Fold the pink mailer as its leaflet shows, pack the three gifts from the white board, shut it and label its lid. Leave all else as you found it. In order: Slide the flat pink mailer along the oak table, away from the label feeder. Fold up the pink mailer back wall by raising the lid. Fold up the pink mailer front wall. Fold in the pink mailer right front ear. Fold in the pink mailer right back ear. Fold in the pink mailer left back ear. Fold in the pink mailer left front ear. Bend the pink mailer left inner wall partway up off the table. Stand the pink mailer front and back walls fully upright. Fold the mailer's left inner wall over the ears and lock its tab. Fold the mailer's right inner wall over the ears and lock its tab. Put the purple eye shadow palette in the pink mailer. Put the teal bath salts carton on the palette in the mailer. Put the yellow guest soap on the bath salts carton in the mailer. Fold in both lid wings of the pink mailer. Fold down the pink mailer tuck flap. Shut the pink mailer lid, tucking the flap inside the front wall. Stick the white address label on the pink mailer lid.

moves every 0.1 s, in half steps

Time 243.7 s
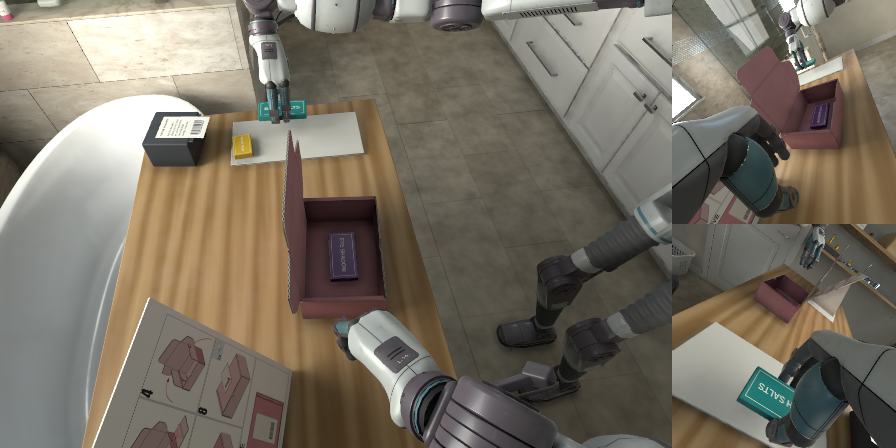C554 R464665456500600500510500401053t521516653i530589654m506589654e566614482 L510647291491599512560515422042t521473653i530411654m506411655e629617219

R500502500
hold
hold
R515490481500516500500
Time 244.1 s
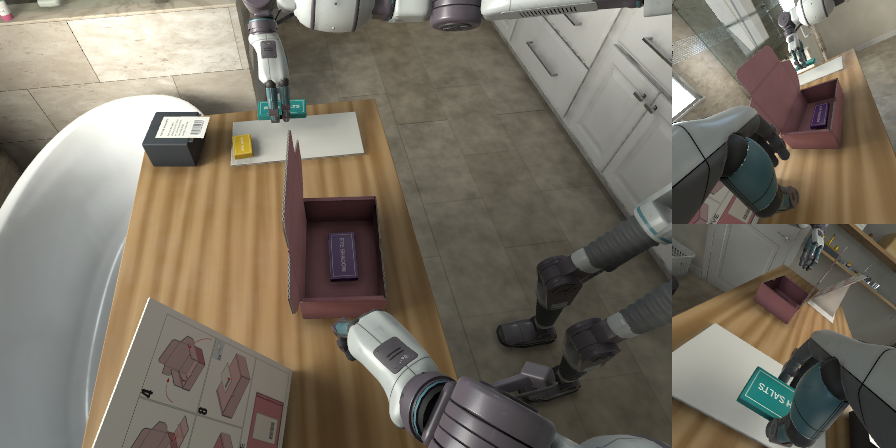C554 R464665456500600500510500401053t521516653i530589654m506589654e566614482 L510647291491599512560515422042t521473653i530411654m506411655e629617219

R530482460500530500500
R541478448500540500500
R541476446498540500500
R541478444498540500500
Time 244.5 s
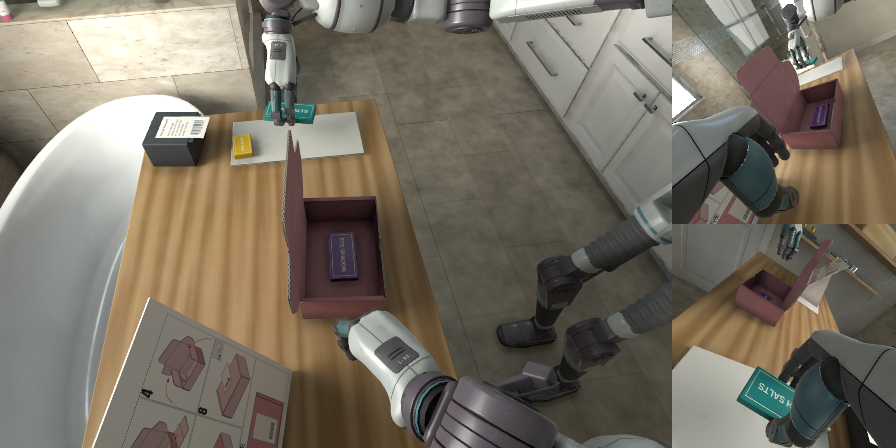C554 R470661447500600501487501401053t521516653i530589654m506589654e577622492 L510647291491599512560515422042t521473653i530411654m506411655e629617219

R539480444498540500500
R539480446498540500500e550516543
R541478446498540500500
R545482448498540500500
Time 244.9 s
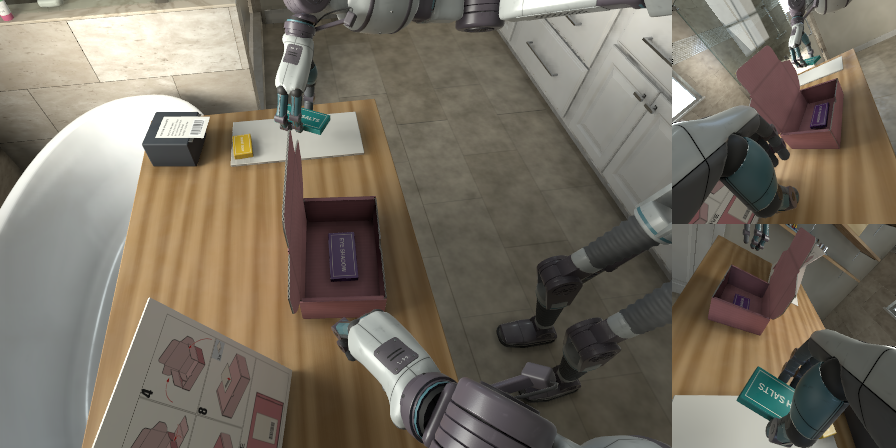C554 R478657436500600501460501408053t521516653i530589654m506589654e587626500 L510647291491599512560515422042t521473653i530411654m506411655e629617219

R547486449498540500500
R547490451498540500500
R549492453498540500500
R552498457498538498500
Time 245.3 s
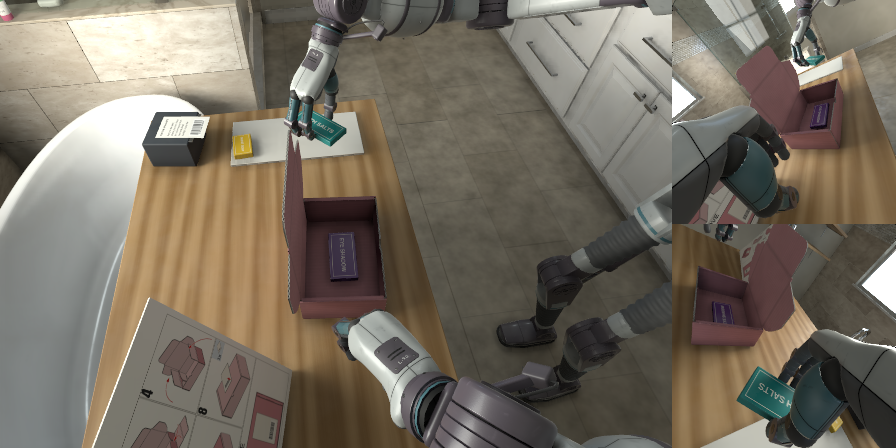C554 R488655426500600501436500424053t521516653i530589654m506589654e594628506 L510647291491599512560515422042t521473653i530411654m506411655e629617219

R556498459498538498500
R554500459498538500500
R553502455498540500500
R545502448500540498500
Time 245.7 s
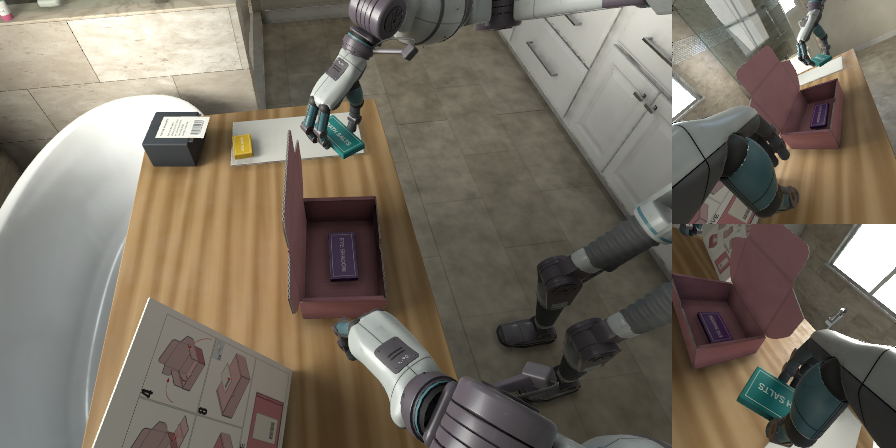C554 R499655417500600500417500444053t521516653i530589654m506589654e600631508 L510647291491599512560515422042t521473653i530411654m506411655e629617219

R535502442500540498500
R524500435500538498500
R516502433500538500500
R506500430500540500500
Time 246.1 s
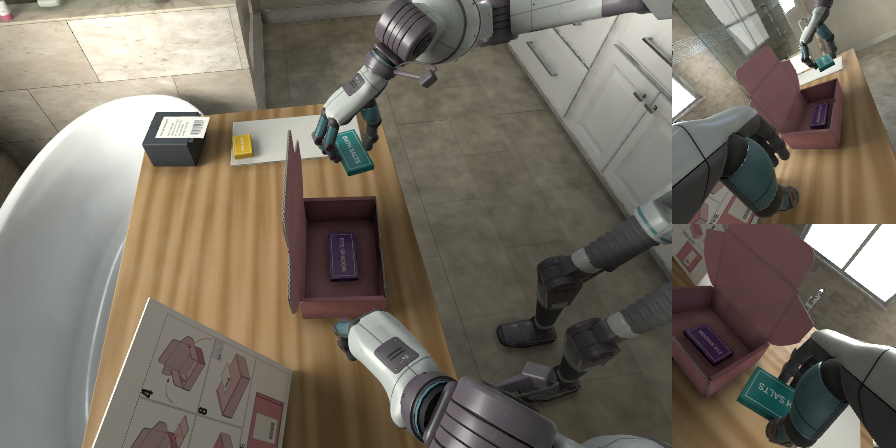C554 R504655405500600499405500468053t521516653i530589654m506589654e596638500 L510647291491599512560514422042t521473653i530411654m506411655e629617219

R500500430502540498500
R496500426502536498500
R495500418502532498500
R493502401500520500500
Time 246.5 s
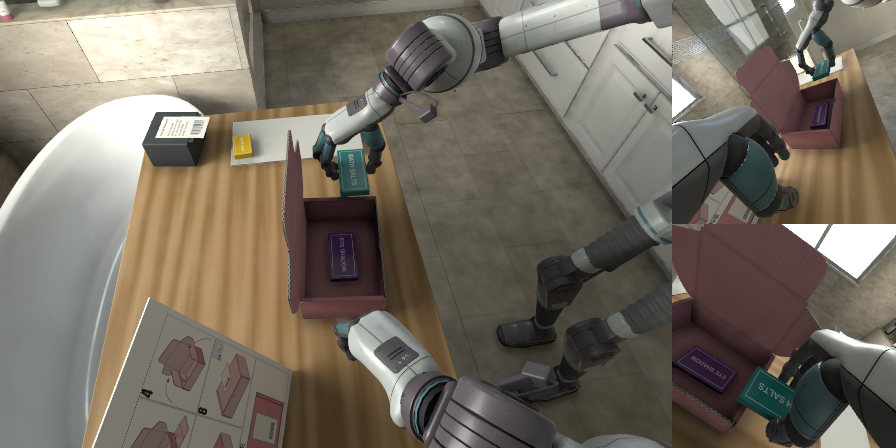C554 R504655390500600499400500494053t521516653i530589654m506589654e587645483 L510647291491599511560514422042t521473653i530411654m506411655e629617219

R494500388
R495500382502500500500e449508401
R495504382e453502401
R492522389e467508410
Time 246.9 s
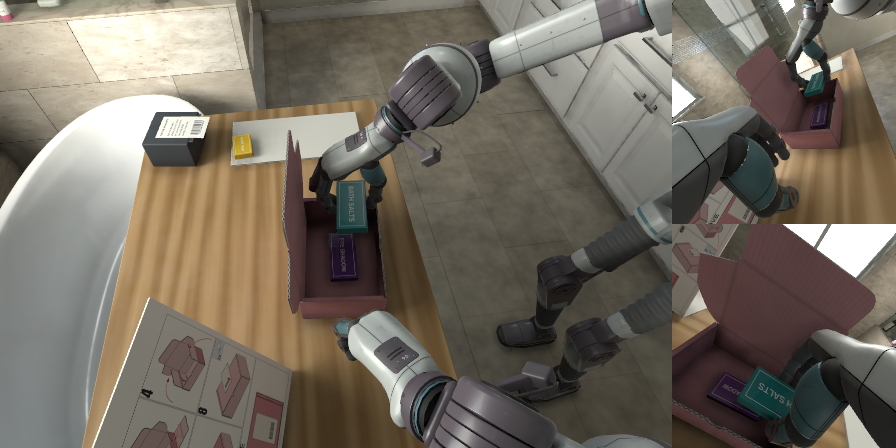C554 R503655367500600500400500498053t521516653i530589654m506589654e577647462 L510647291491599511560514422042t521473653i530411654m506411655e629617219

R491546405e486518423
R491580441e508528456
R489598475e525532487
R492588500e528528506
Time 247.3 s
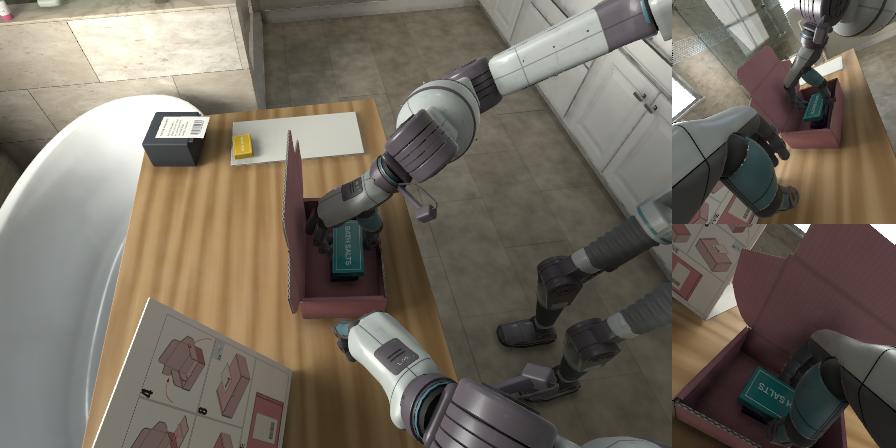C554 R501669354501600501400501497053t521516653i530589654m506589654e577652452 L510647291491599512560515422042t521473653i530411654m506411655e629617219

R496556504t500510499i499494499m500497499e522518507
R500526502t500503500i500498500m500499500e512508507
Rt500499500i500501500m500501500
hold
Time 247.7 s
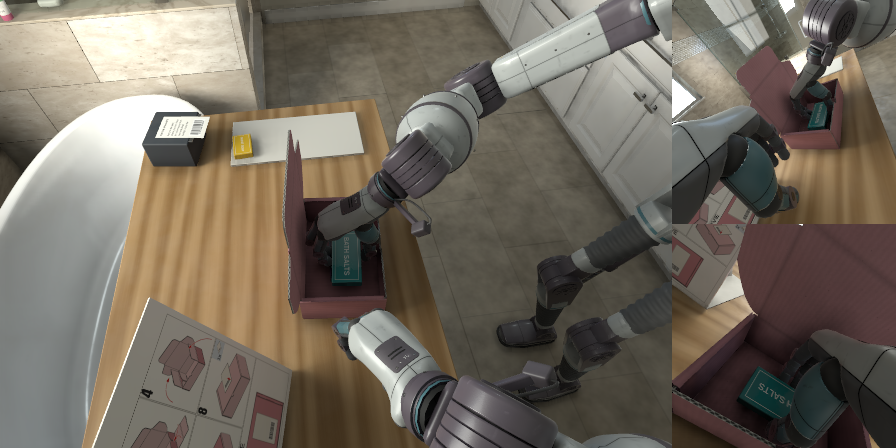C554 R500675354500600500400500497054t521515653i530590655m505589654e579654453 L510647291491599512560515422042t521473653i530411654m506411655e629617219

Rt500499500i500501500m500501500
R500506502i500501500m500502501
Rt500497500i500503500m500504501
Rt500495500i500509500m500512501
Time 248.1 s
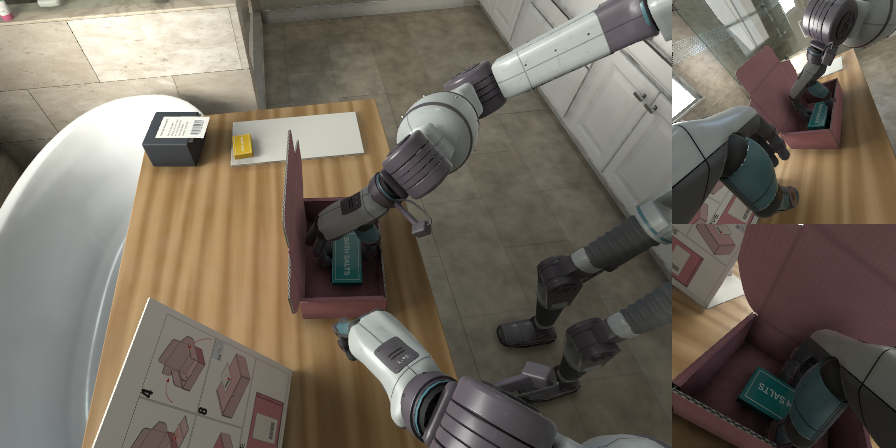C554 R500676354499600500400499497057t521513653i530591655m505590653e579654453 L510647291491599512560515422042t521473653i530411654m506411655e629617219

Rt500495500i500510500m501517501
Rt500498500i500508500m501518501
Rt500501500m500505500
hold
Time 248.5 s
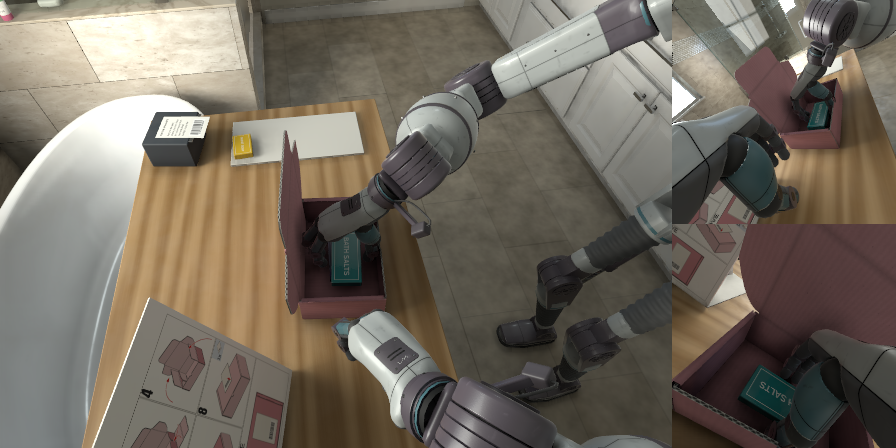C554 R501676354500600500400500497072t521511653i530601655m506605655e580654453 L510647291491599512560515422042t521473653i530411654m506411655e629617219

hold
Rt501500500
Rm500499500
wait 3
Rt500499500m500499500
R502500500
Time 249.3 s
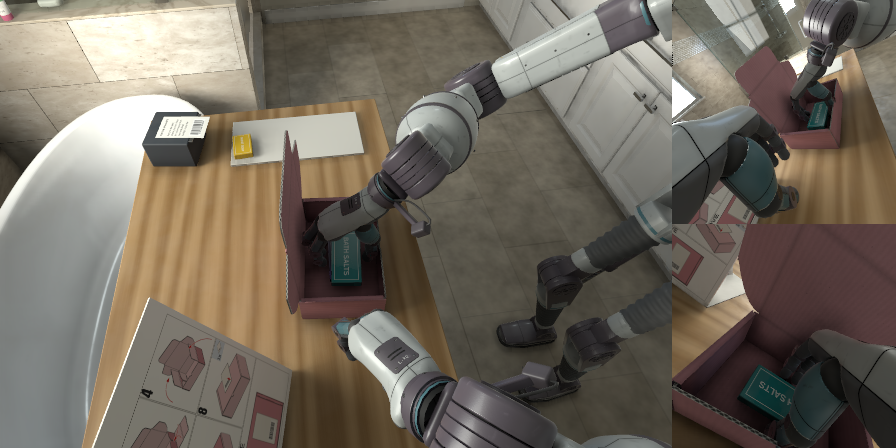C554 R500676354500600500400500497070t522512653i530602655m506603654e580654453 L510647291491599512560515422042t521473653i530411654m506411655e629617219

hold
hold
Rt499499500
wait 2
R502454500t500504500i500497500m500497500
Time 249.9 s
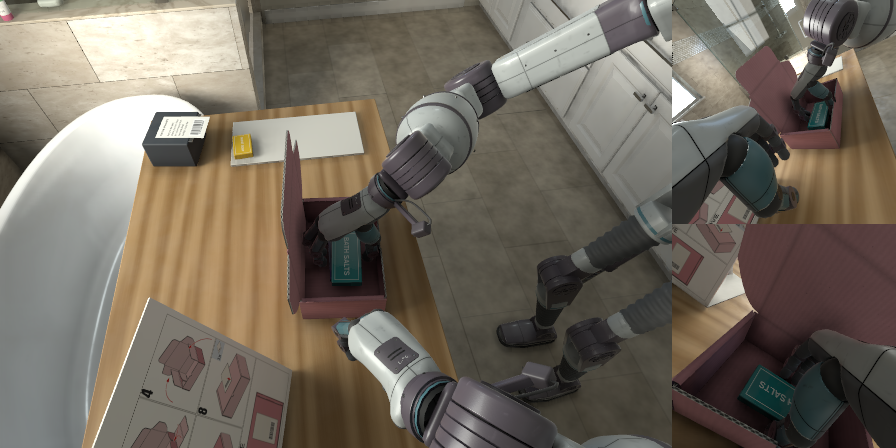C554 R501676354500600500400500497070t521512653i530602655m506602654e580654453 L510647291491599512560515422042t521473653i530411654m506411655e629617219

R504410500t500503500i500499500m500499500
R506382508t500507500i500496500m500498500
R509398525t500511499i500493499m500496499e469462510
R507428558t500501500i500499500m500499500e488470543
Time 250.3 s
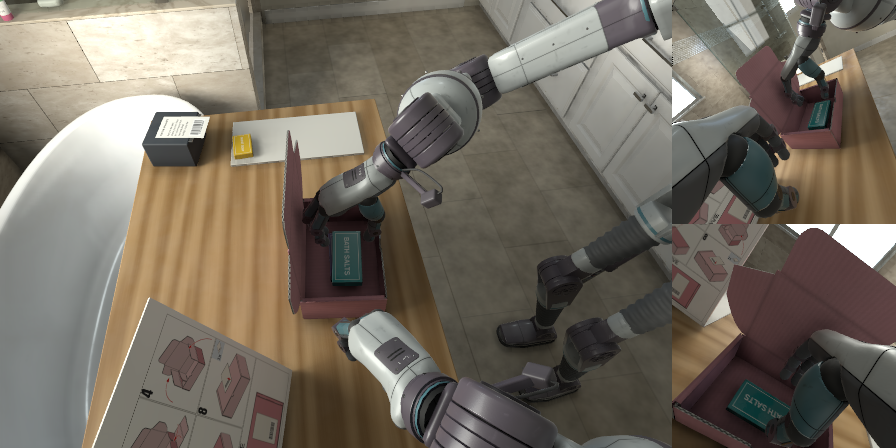C554 R502657356500600500400500497060t521518653i530597654m506600654e574649453 L510647291491599512560515422042t521473653i530411654m506411655e629617219

R505462592t500499500m500499500e512482575
R508490613e533492594
R508498617500498500500
R508502615500496500500
